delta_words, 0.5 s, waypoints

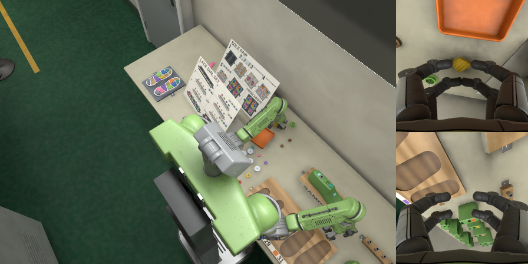R 511 1465 245, 4 98 -19, 98 0 19, 36, tips 18 -26 131, 18 26 131, -18 26 130, -18 -26 131. L 334 1568 891, 12 98 16, -80 0 60, 29, tips 18 22 131, 18 -24 131, -18 -6 130, -18 6 130. Base. Camera 1593, -7 88 48, 100 8 0

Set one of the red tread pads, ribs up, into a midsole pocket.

R near 1 open 1t500499500i500500500m500500500r500500500 L left 10 up 40 near 100 tipaway 0 close 14t500496498i500505498m500503498r500497498
